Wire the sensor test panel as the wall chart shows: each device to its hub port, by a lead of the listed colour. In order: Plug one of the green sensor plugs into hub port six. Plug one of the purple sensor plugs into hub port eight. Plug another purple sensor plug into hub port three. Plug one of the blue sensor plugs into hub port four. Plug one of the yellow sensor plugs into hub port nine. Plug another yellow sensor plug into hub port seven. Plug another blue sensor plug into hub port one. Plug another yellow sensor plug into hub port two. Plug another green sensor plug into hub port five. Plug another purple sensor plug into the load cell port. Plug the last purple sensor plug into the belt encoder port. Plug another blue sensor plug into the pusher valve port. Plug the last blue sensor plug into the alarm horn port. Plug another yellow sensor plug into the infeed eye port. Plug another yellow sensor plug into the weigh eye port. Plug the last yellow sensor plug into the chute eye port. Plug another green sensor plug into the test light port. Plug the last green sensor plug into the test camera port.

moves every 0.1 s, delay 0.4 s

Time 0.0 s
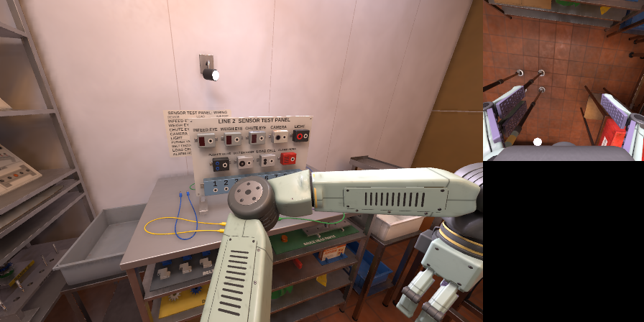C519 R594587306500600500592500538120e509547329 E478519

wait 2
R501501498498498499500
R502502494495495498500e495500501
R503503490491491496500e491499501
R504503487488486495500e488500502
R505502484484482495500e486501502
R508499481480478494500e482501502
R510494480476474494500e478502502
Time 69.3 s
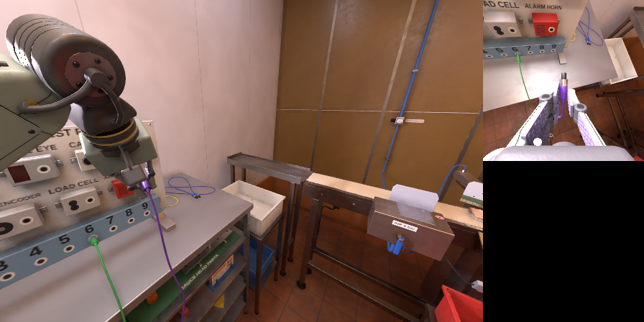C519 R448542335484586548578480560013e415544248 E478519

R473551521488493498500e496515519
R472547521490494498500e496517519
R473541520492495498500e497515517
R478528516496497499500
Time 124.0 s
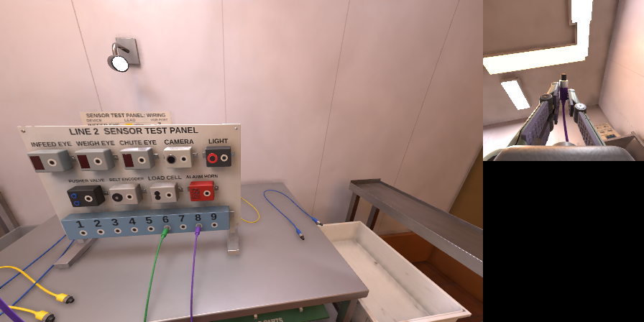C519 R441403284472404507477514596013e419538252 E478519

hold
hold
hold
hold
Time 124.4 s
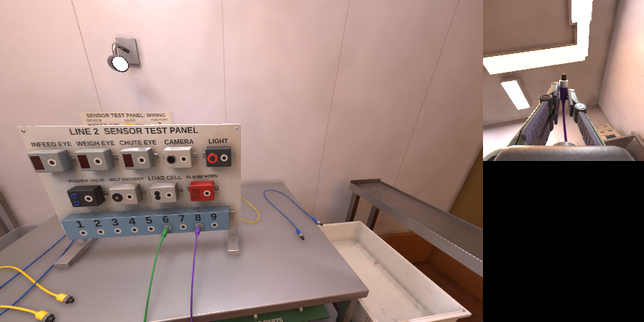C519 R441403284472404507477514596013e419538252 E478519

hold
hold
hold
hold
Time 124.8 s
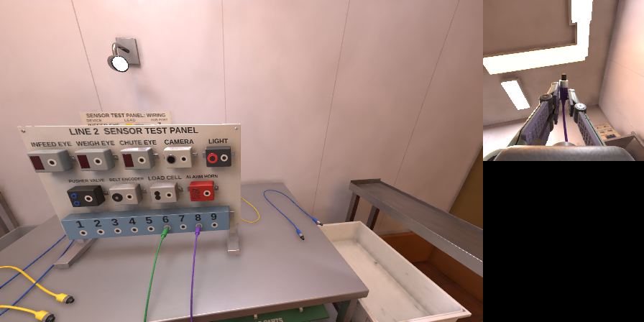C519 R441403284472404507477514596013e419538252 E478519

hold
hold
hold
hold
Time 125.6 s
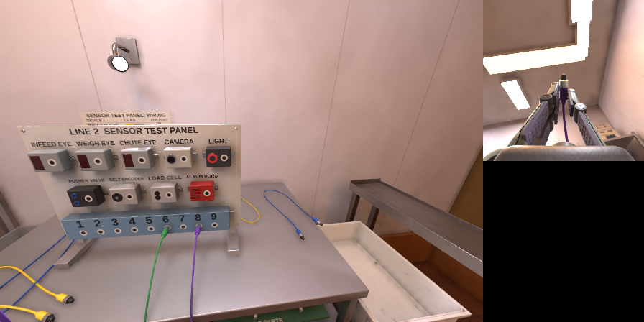C519 R441403284472404507477514596013e419538252 E478519

hold
hold
hold
hold
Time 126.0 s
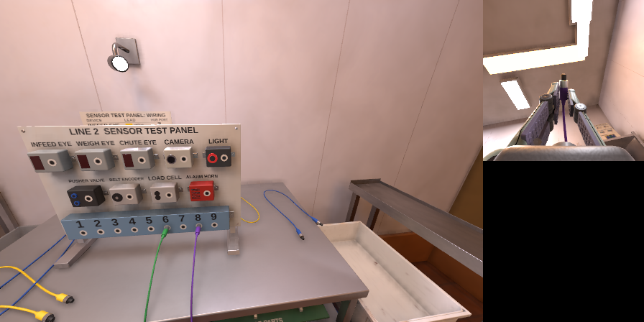C519 R441403284472404507477514596013e419538252 E478519

hold
hold
hold
hold
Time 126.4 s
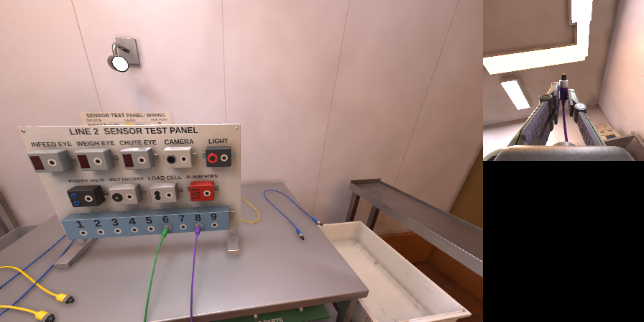C519 R441403284472404507477514596013e419538252 E478519

hold
hold
hold
hold
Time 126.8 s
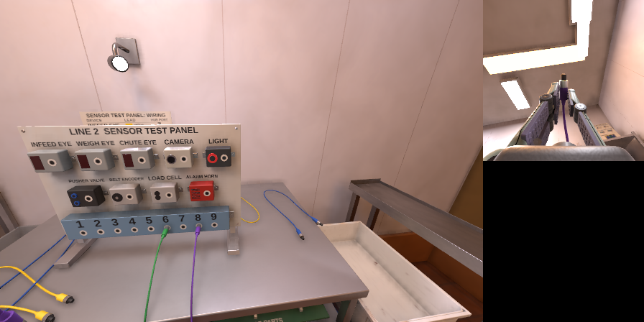C519 R441403284472404507477514596013e419538252 E478519

hold
hold
hold
hold
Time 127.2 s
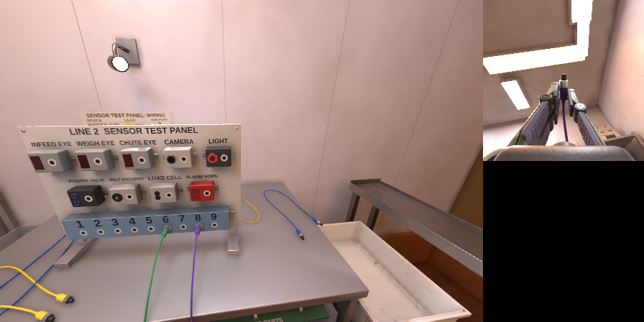C519 R441403284472404507477514596013e419538252 E478519

hold
hold
hold
hold
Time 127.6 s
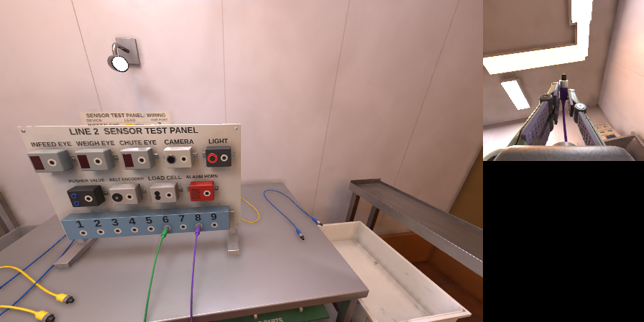C519 R441403284472404507477514596013e419538252 E478519

hold
hold
hold
hold
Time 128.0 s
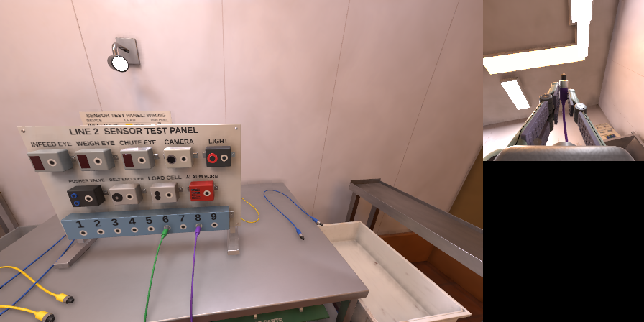C519 R441403284472404507477514596013e419538252 E478519

hold
hold
hold
hold
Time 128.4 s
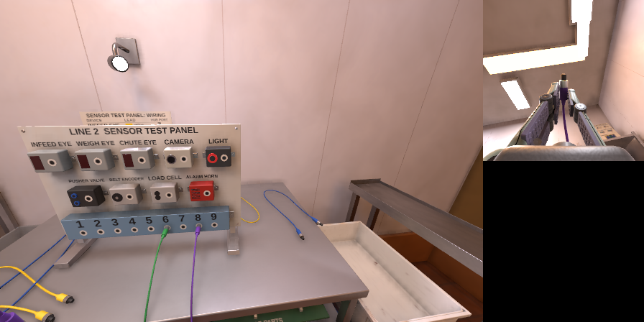C519 R441403284472404507477514596013e419538252 E478519

hold
hold
hold
hold
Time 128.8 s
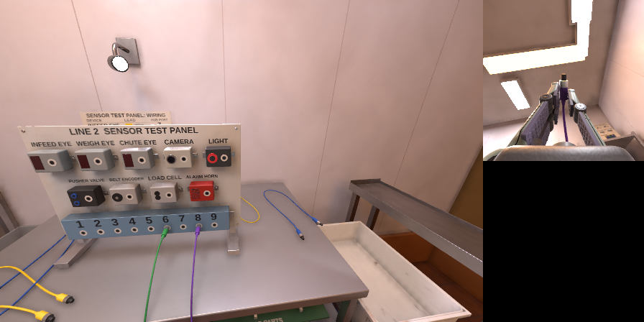C519 R441403284472404507477514596013e419538252 E478519

hold
hold
hold
hold
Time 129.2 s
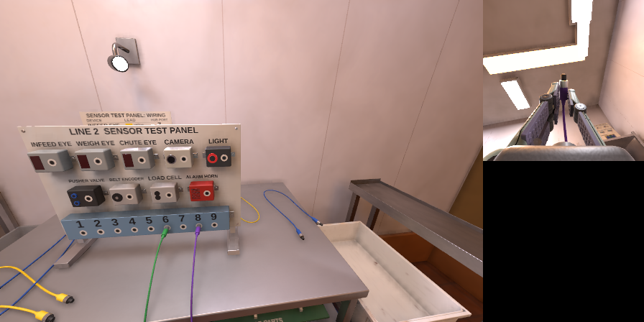C519 R441403284472404507477514596013e419538252 E478519

hold
hold
hold
hold
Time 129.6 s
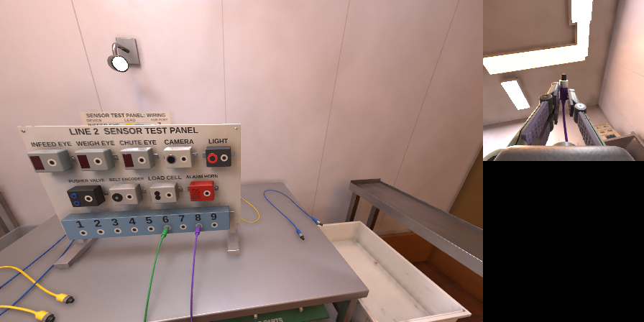C519 R441403284472404507477514596013e419538252 E478519

hold
hold
hold
hold
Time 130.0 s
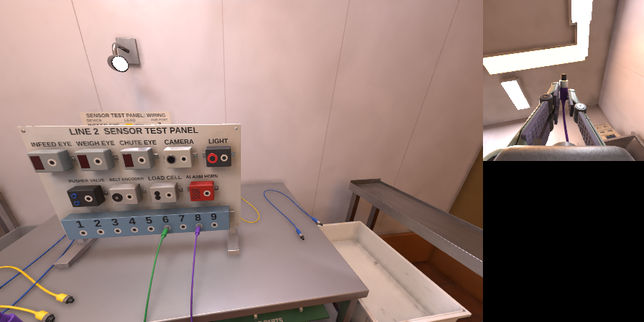C519 R441403284472404507477514596013e419538252 E478519

hold
hold
hold
hold
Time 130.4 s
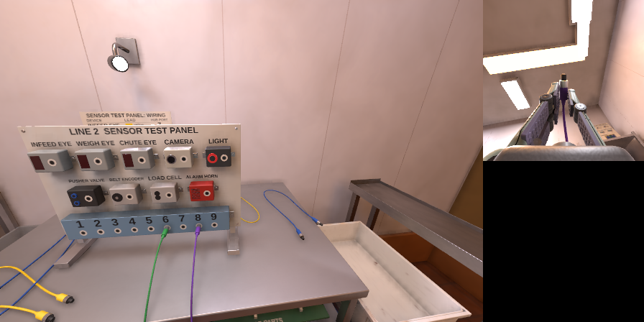C519 R441403284472404507477514596013e419538252 E478519

hold
hold
hold
hold
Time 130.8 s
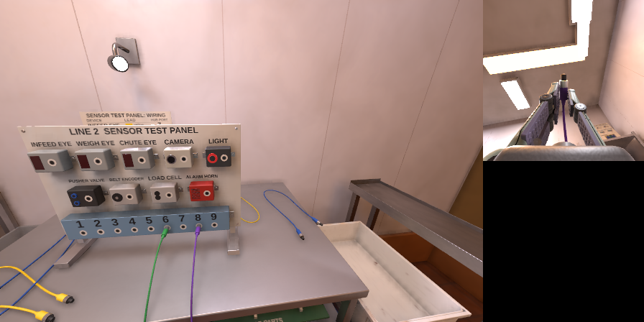C519 R441403284472404507477514596013e419538252 E478519

hold
hold
hold
hold
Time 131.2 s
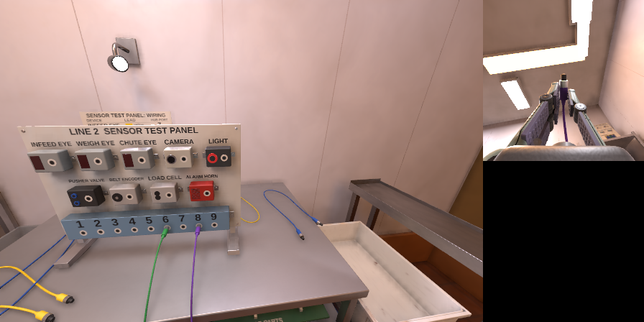C519 R441403284472404507477514596013e419538252 E478519

hold
hold
hold
hold
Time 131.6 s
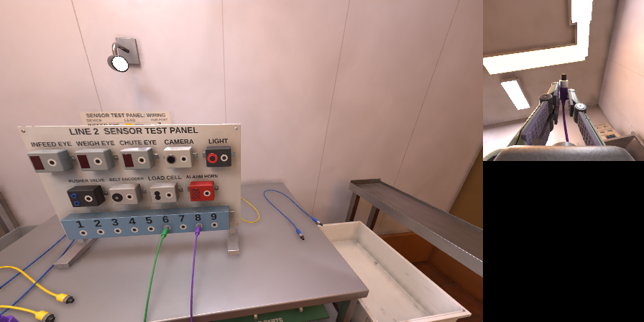C519 R441403284472404507477514596013e419538252 E478519

hold
hold
hold
hold
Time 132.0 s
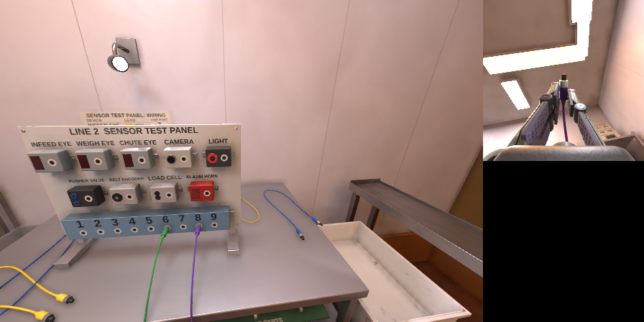C519 R441403284472404507477514596013e419538252 E478519

hold
hold
hold
hold
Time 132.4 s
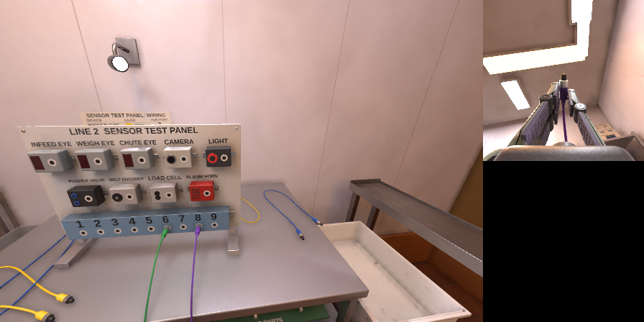C519 R441403284472404507477514596013e419538252 E478519

hold
hold
hold
hold
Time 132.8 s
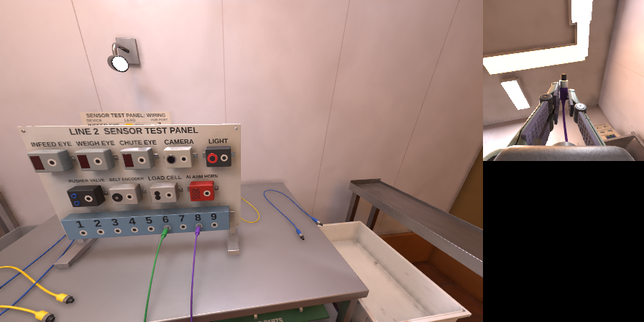C519 R441403284472404507477514596013e419538252 E478519

hold
hold
hold
hold
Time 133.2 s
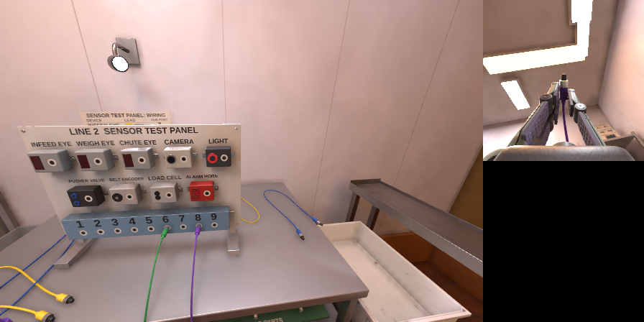C519 R441403284472404507477514596013e419538252 E478519

hold
hold
hold
hold
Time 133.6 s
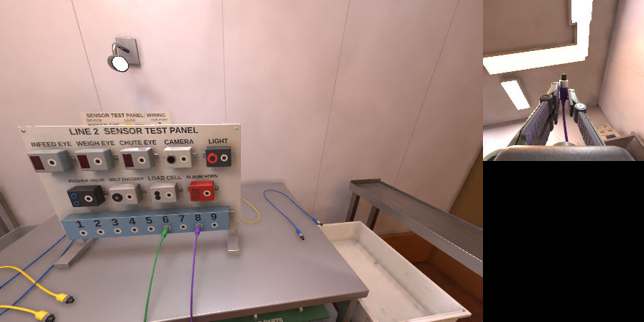C519 R441403284472404507477514596013e419538252 E478519

hold
hold
hold
hold
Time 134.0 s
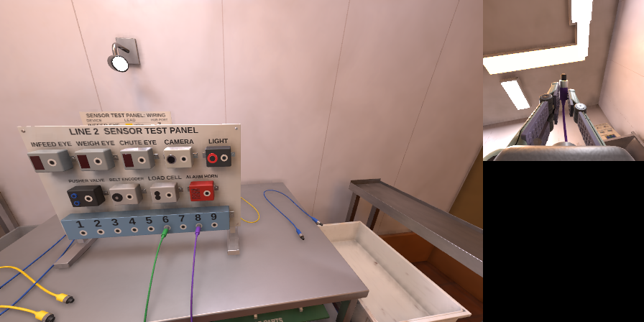C519 R441403284472404507477514596013e419538252 E478519

hold
hold
hold
hold
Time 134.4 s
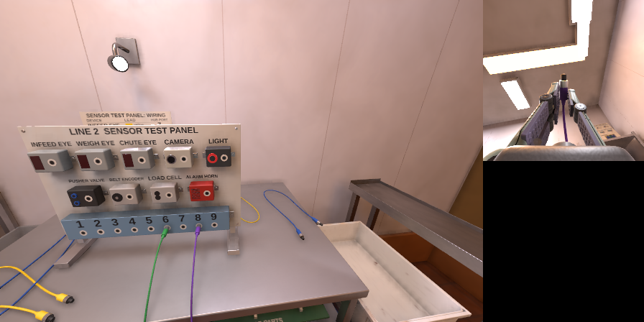C519 R441403284472404507477514596013e419538252 E478519

hold
hold
hold
hold
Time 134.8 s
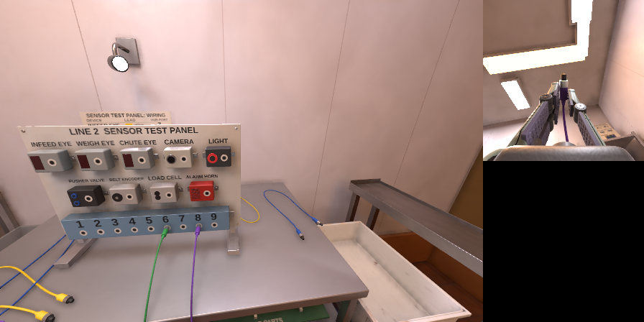C519 R441403284472404507477514596013e419538252 E478519

hold
hold
hold
hold
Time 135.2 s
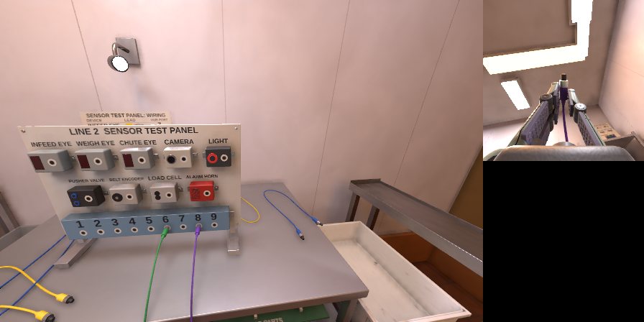C519 R441403284472404507477514596013e419538252 E478519

hold
hold
hold
hold
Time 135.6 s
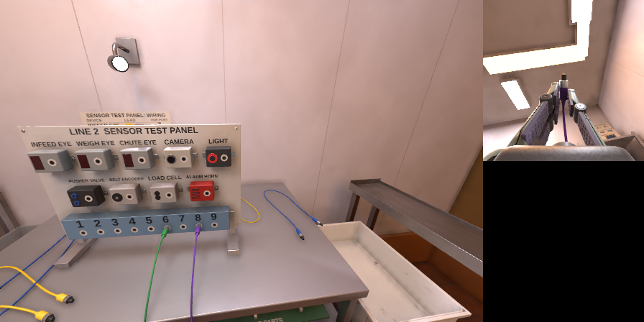C519 R441403284472404507477514596013e419538252 E478519

hold
hold
hold
hold
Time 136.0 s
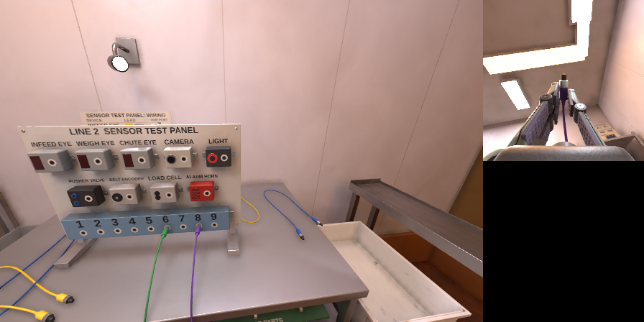C519 R441403284472404507477514596013e419538252 E478519

hold
hold
hold
hold
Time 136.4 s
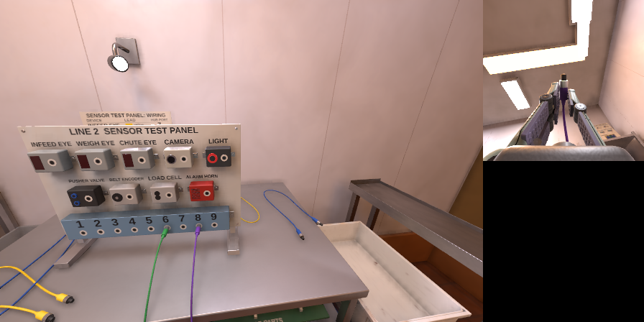C519 R441403284472404507477514596013e419538252 E478519

hold
hold
hold
hold
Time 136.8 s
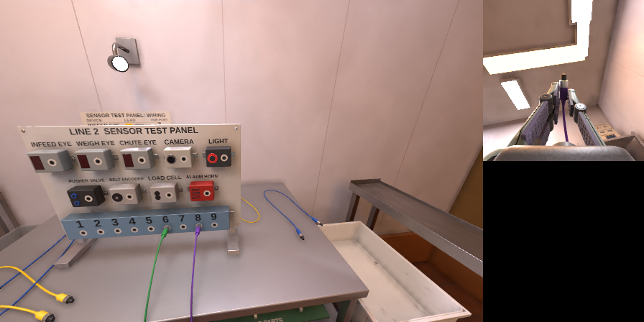C519 R441403284472404507477514596013e419538252 E478519

hold
hold
hold
hold
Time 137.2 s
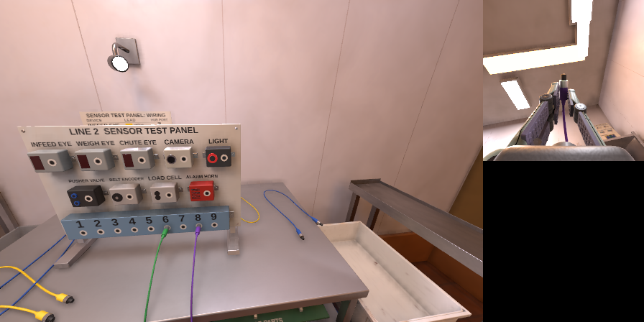C519 R441403284472404507477514596013e419538252 E478519

hold
hold
hold
hold
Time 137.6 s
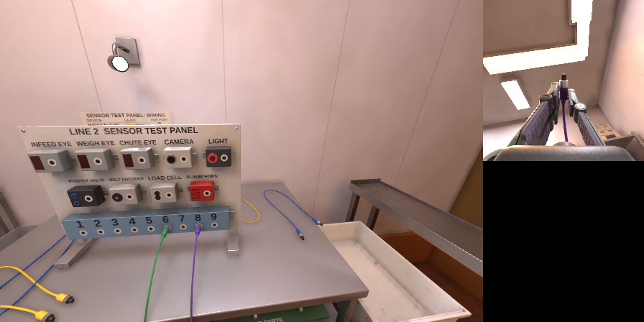C519 R441403284472404507477514596013e419538252 E478519

hold
Re499504512
Re498508529
Re499511542
Re502511544
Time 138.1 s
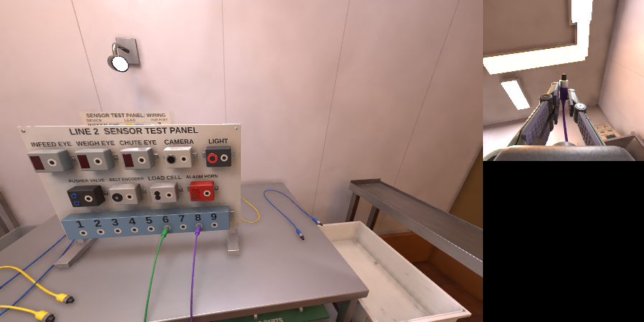C519 R441403284472404507477514596013e419538252 E478519

Re506510545
Re509509543
Re512508542
Re515506541
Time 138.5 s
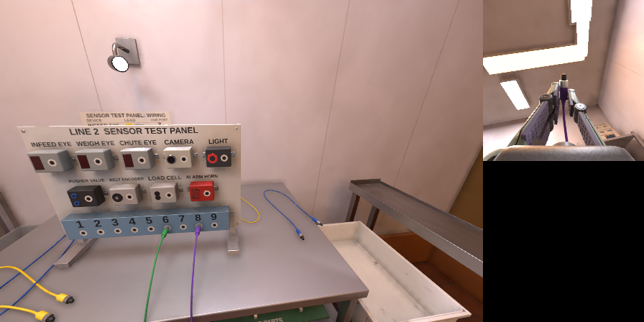C519 R441403284472404508477514596013e418542266 E478519

Re518505541
Re520504539
Re523503537
Re525502535
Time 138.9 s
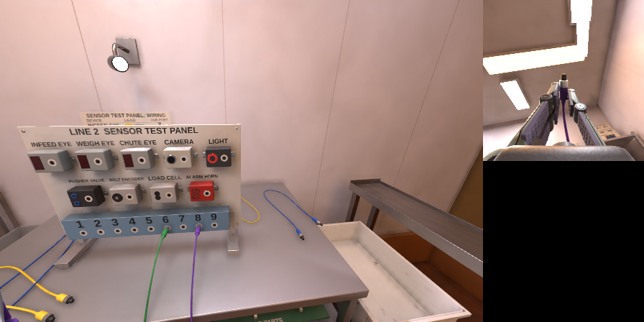C519 R441403284472404508477514596013e421544279 E478519

R499500500e524501531
R496500501500499499500e515500518
R493501502499497497500
R487502503498495495500
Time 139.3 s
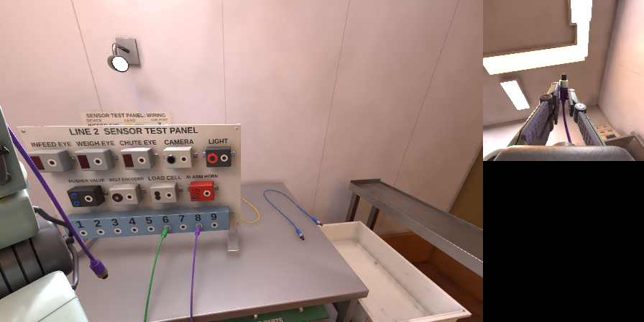C519 R441403284473404508477514596013e432546298 E478519

R483503504496494493500
R477504505495493491500
R472505505494491489500
R467508506492489486500
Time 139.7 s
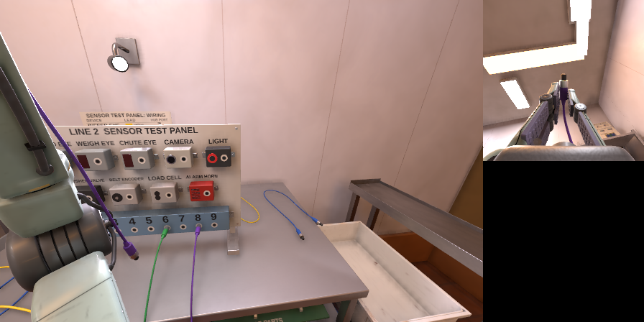C519 R439403285470405508475516595013e436546303 E478519

R464511505490489484500
R461515502489488482500
R459519498488488480500
R458525494487489477500
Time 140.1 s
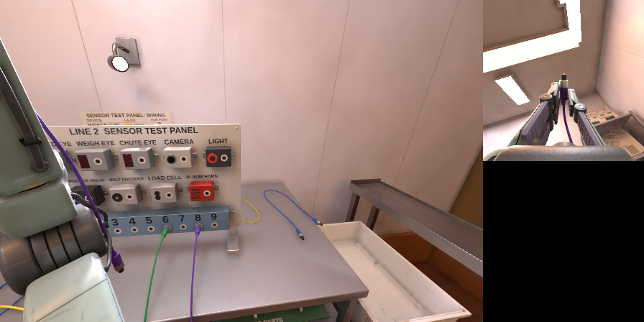C519 R428405287456411511467527590013e434545300 E478519

R460531489486490475500
R464539480485492472500
R470545474486495471500e502483485
R481549469487500472500e503483486
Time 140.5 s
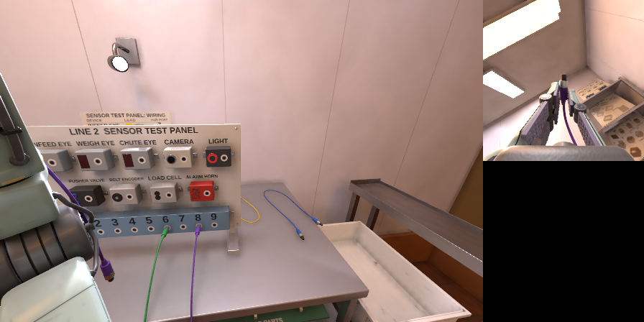C519 R414411288435425514462547580013e433543297 E478519

R490551469488503474500
R501549474489507478500
R507543484489509482500
R510534497490510487500e517488510
